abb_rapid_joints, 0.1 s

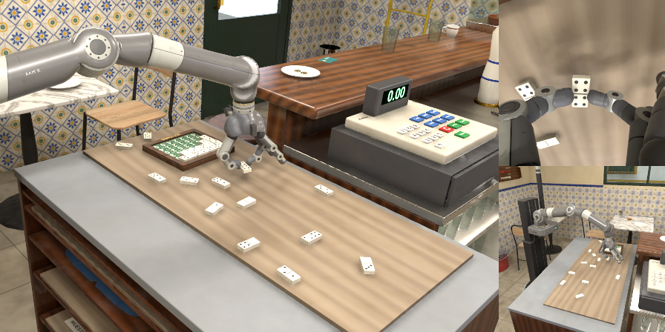R joints -9 72 -29 39 7 82 -31, 846 -11 50, 9 1 -100, 99 -5 9, 18, tips 0 -23 158, 30 112 167, 0 18 160, -30 112 167. Torso joints 825. Base. Camera 80 -1200 738, 49 75 -44, 85 -52 7
MoveAbsJ [-8.6,71.6,-29.5,39.0,6.9,82.0,-30.9], vmax, fine, tool0;
g_MoveTo 17.5;
Set_thumb [0.0,-23.2,158.0];
Set_index [30.3,111.6,167.4];
Set_middle [0.0,17.6,159.9];
Set_ring [-30.3,112.1,167.3];
Set_torso [825.4];
Set_base [0.0,0.0,0.0];

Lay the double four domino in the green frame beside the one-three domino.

MoveAbsJ [-13.9,68.4,-29.0,43.9,7.6,78.3,-30.4], vmax, fine, tool0;
g_MoveTo 2.9;
Set_thumb [0.0,-21.4,156.4];
Set_index [30.3,107.1,169.8];
Set_middle [0.0,13.6,158.6];
Set_ring [-30.3,110.8,168.4];
Set_torso [827.1];
Set_base [-0.1,0.0,0.0];
